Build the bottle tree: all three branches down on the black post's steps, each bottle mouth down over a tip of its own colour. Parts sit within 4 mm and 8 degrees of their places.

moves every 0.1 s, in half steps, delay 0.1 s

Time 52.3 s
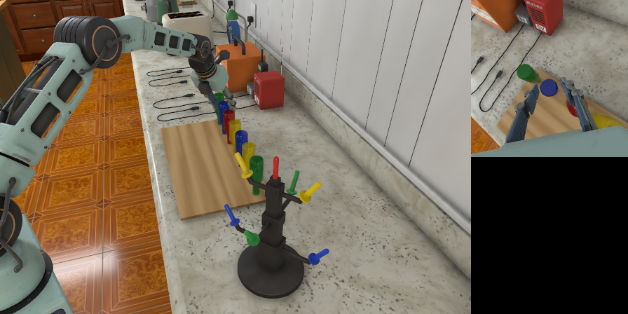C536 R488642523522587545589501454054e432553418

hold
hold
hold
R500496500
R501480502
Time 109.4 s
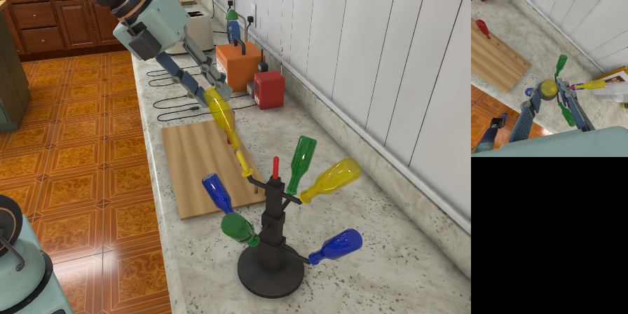C536 R488571398554583517581455461037e391511321

hold
hold
hold
R503510498
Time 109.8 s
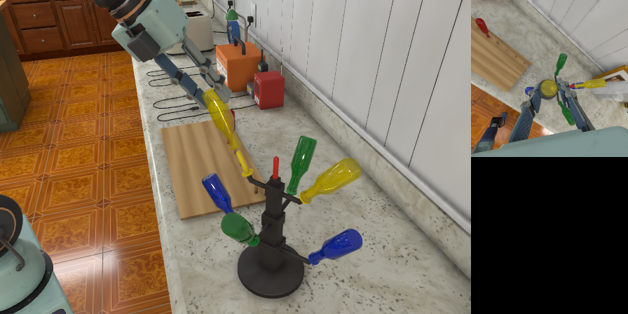C536 R488571398554583517581455461037e391511321

R509520495
R512524493
R512526493
R514538489
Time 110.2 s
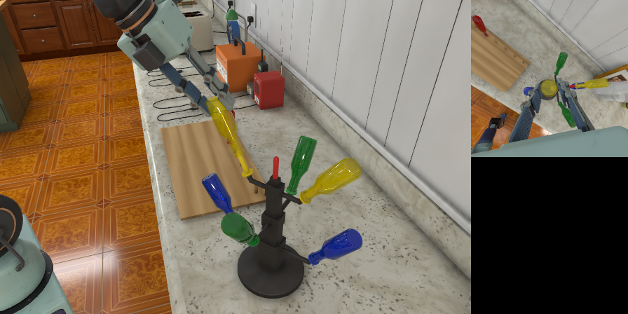C536 R490576396554583517581456461037e391511322

R518548487
R509542492497500495500
R498530501494500490500
R493514504
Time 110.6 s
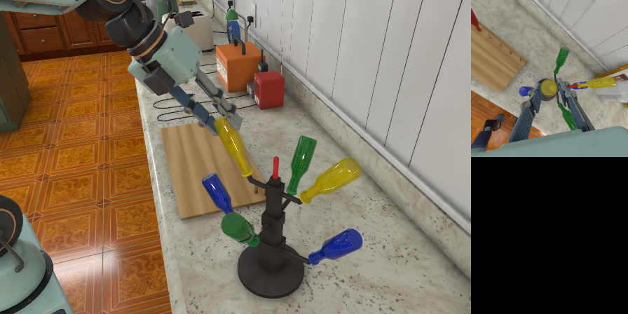C536 R493584395556582516579453462037e391510324

hold
hold
hold
hold
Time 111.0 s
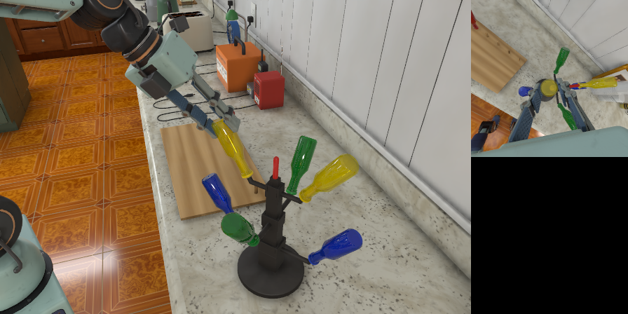C536 R492585395557581515579451462037e391510324

R500502500500500500518
hold
hold
hold
hold
